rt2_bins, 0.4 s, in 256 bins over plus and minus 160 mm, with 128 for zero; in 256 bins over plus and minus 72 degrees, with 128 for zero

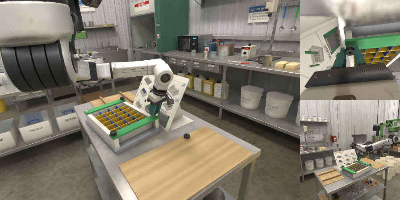R 746 266 118, -6 33 -94, -98 -21 0, 28. Base. Camera 331 -412 526, 46 79 -39, 85 -53 -7

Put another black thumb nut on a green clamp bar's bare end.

0 128 128 124 128 128 128 253 128 128 128
